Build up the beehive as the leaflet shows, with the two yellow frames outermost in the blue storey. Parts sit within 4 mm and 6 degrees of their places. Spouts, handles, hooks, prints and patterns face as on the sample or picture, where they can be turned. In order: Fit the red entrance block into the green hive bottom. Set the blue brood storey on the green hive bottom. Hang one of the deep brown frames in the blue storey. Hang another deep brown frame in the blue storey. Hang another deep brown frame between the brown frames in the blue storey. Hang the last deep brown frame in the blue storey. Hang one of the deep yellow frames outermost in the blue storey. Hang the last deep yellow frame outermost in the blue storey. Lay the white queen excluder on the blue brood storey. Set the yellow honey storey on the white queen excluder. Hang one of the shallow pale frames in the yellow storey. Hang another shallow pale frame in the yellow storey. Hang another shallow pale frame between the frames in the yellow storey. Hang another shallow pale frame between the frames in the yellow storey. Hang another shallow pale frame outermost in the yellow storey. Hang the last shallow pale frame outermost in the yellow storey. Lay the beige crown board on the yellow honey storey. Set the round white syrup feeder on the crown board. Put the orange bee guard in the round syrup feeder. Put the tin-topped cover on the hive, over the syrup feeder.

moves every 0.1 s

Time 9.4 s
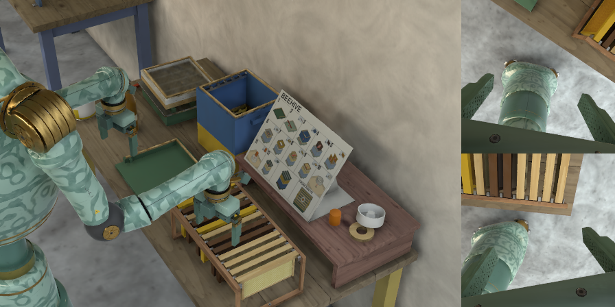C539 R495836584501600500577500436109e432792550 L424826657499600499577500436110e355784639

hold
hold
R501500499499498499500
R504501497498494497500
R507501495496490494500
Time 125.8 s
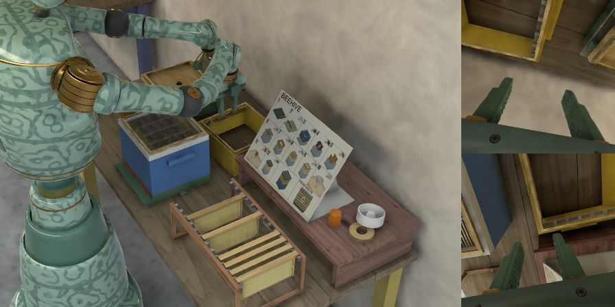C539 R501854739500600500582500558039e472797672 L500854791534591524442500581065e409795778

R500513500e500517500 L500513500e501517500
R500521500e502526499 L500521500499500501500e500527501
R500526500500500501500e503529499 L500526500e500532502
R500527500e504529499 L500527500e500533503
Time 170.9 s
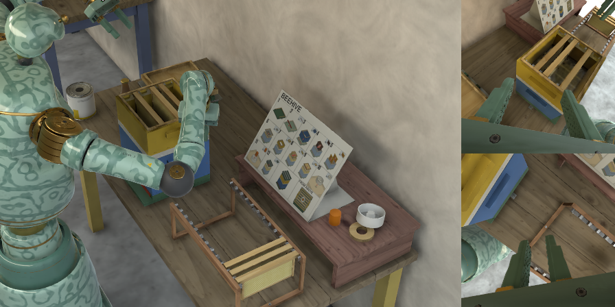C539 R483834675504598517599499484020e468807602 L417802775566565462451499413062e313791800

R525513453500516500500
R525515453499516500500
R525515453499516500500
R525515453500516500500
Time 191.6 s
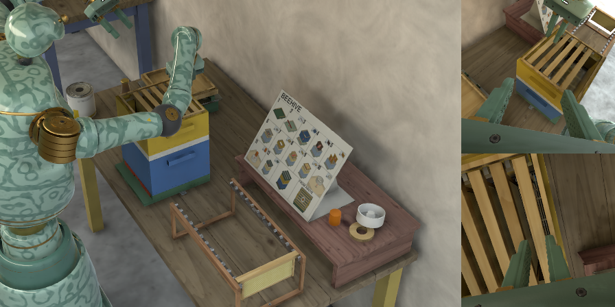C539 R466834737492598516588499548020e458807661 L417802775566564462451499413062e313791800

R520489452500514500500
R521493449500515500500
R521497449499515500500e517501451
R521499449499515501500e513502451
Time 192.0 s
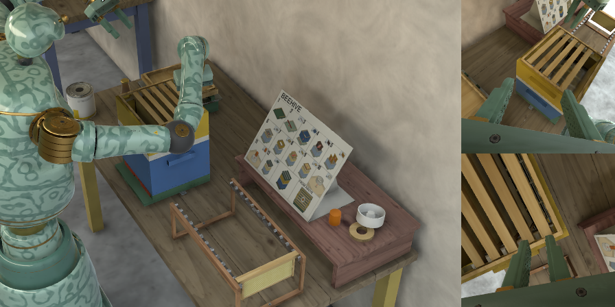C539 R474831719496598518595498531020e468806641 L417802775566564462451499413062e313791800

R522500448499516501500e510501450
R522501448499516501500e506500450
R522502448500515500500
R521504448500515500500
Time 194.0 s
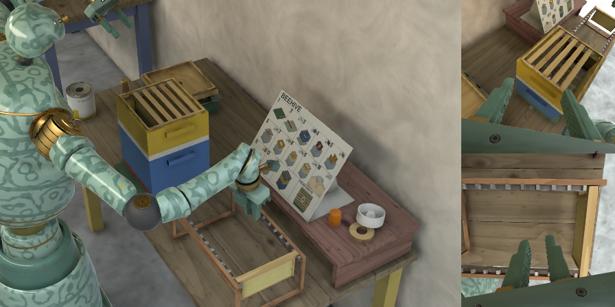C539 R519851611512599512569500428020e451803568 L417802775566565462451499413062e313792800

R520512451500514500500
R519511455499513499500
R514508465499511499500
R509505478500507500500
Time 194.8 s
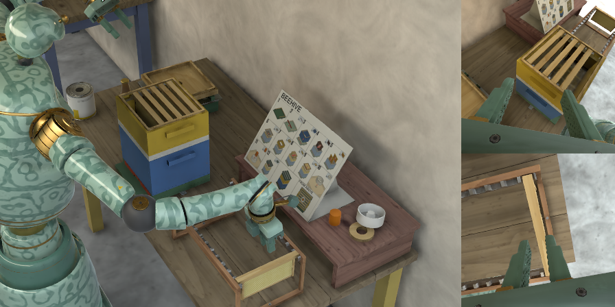C539 R528856590515599509553500415020e450804567 L417802775566565462452499413062e313792800

R500505500
R500514500
R500526501499501500500
R500534500
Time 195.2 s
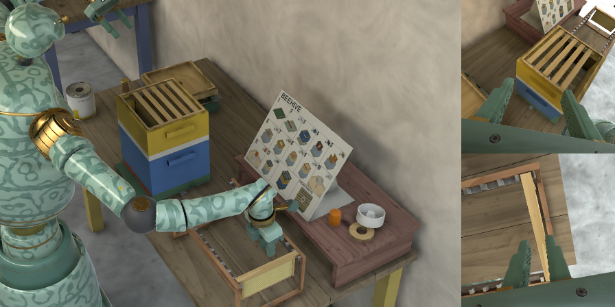C539 R528862590515599508552500415020e450806568 L417802775566565462451499413062e313792800

R500533500
R500527500
R500520500
R499515500
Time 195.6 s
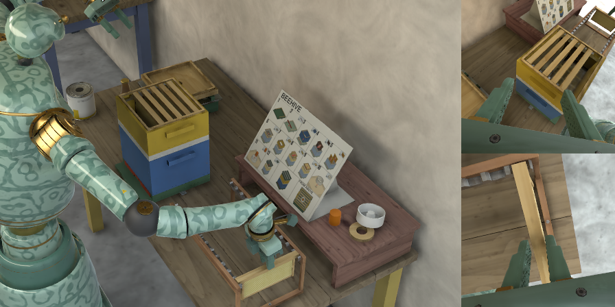C539 R528874591514599508552499414020e450810570 L417802775566565462451499413062e313792800

R499507500
R499502499
hold
R500499500500500500480
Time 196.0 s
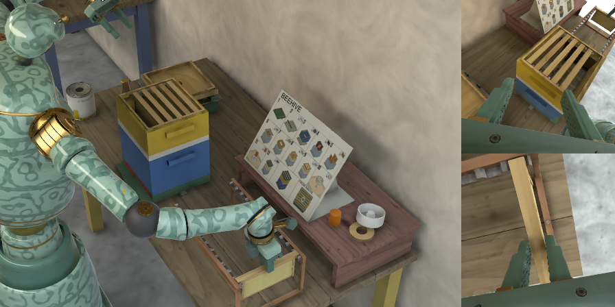C539 R528876590515599508552499414020e450811570 L417802775566565462451499413062e313792800

hold
hold
hold
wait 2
R500491500
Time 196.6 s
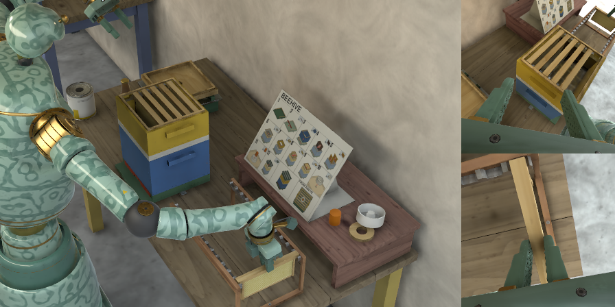C539 R528876591514599508552499414016e450811570 L417802775566565462451499413062e313792800

R500481500
R500465500
R499452500
R497445502500499500500
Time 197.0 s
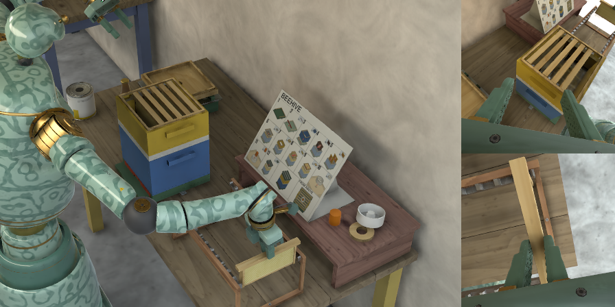C539 R528860591515599508552499414016e450806568 L417802775566565462451499413062e313792800

R495445506500498500500
R488451516500494500500
R480458527500491500500
R473466535500488500500
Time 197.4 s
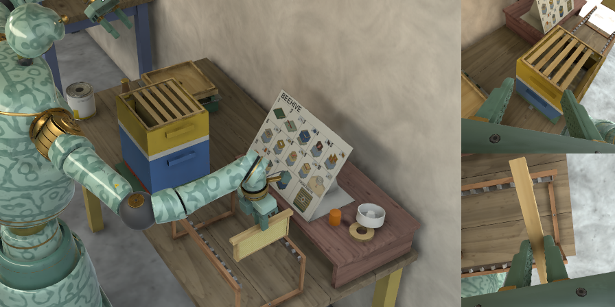C539 R522841599515599509560498420016e449799565 L417802775566565462451499413062e313792800

R470472540501486501500
R469475542501485501500
R469477543501485501500
R468477543500485501500
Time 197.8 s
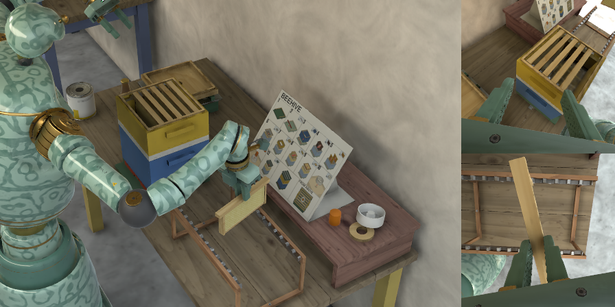C539 R510831616513599512575498434016e449797565 L417802775566565462451499413062e313792800

R468477543500485501500
R468477543501485501500
R468479544501485501500
R467481544500485500500
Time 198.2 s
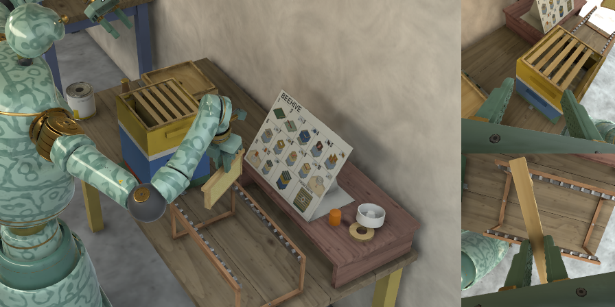C539 R497822633510599514587498451016e453797570 L417802775566565462452499413062e313792800

R466483545500485500500
R466487545500484501500
R466490546501484501500
R466493546501484501500
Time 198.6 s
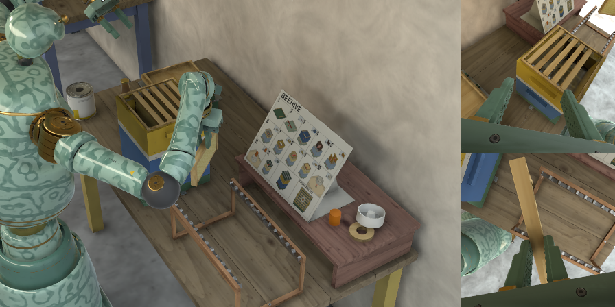C539 R483817652507599515596498472016e461796580 L417802775566565462452499413062e313792800

R466495546501484500500
R465498546500484500500
R465499547500484501500
R465499546500484501500
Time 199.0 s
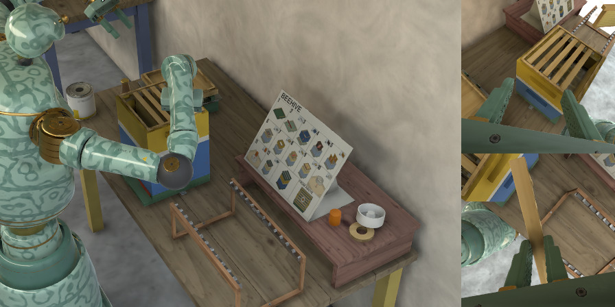C539 R469816671502599516600498494016e468795596 L417802775566565462452499413062e313792800

R466500546501484500500e511493543
R466500545501484500500e508494547
R466499545501484501500e506498550
R466500546501484501500e503501553
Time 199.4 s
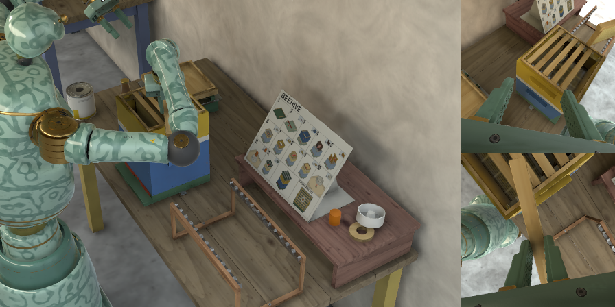C539 R455816690498599516598499517016e472793615 L417802775566565462452499413062e313791800

R466500546501484500500e499501554
R466499546501484500500e494502555
R465499545501485500500e490503555
R466500544500485500500e487503553
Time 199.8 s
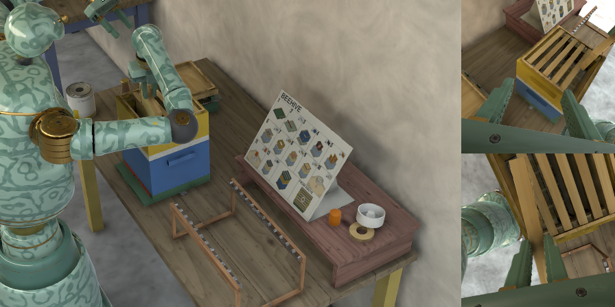C539 R440816709495599515592499539016e470793638 L417802775566565462452499413062e313791800

R469500542500486500500e484503549
R476500533501489501500
R484500521501493501500
R493500510501496500500
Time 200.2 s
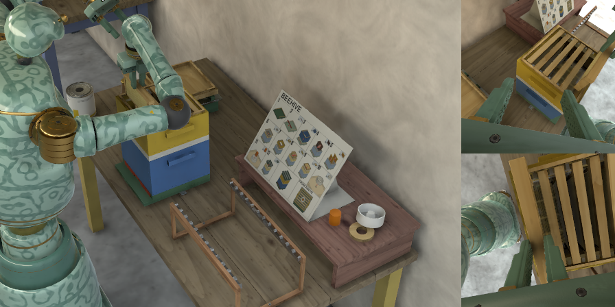C539 R432816721493599514585499552016e464794654 L417802775566565462451499413062e313791800

R498499503
hold
hold
R500504500
R500511500
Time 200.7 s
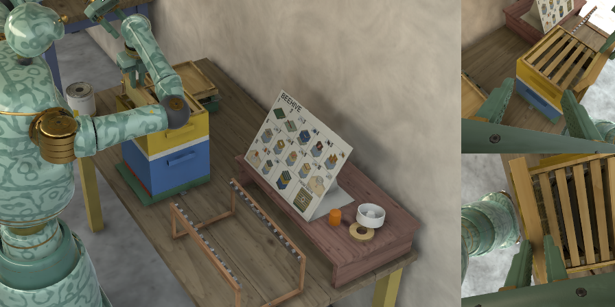C539 R431816722493599514585499553016e464794655 L417802775566565462451499413062e313791800

R500522499499501499500
R500531498498501499500e497525500
R499535499498500499500
R499534499499500499500
